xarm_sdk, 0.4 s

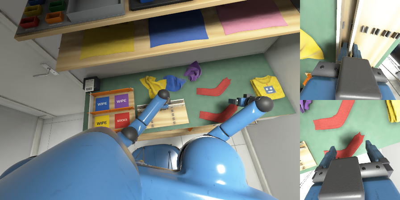R 383 -621 184, 42 -7 -91, -17 -98 0, 94. L 464 -159 38, 0 0 -100, -100 0 0, 20. Base. Camera 112 -122 1044, 39 6 -92, -10 -99 -11
right.set_servo_cartesian([383.4, -621.2, 183.8, 180.0, -25.2, -10.0])
right.set_gripper_position(850)
left.set_servo_cartesian([463.5, -158.9, 38.2, -179.9, -0.2, -89.9])
left.set_gripper_position(179)
base.move(0.0, 0.0, 0.0)

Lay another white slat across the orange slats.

right.set_servo_cartesian([383.5, -621.2, 183.7, 180.0, -25.1, -10.0])
left.set_servo_cartesian([463.8, -158.2, 37.9, -179.9, -0.3, -89.9])
left.set_gripper_position(0)
base.move(0.1, 0.0, 0.0)
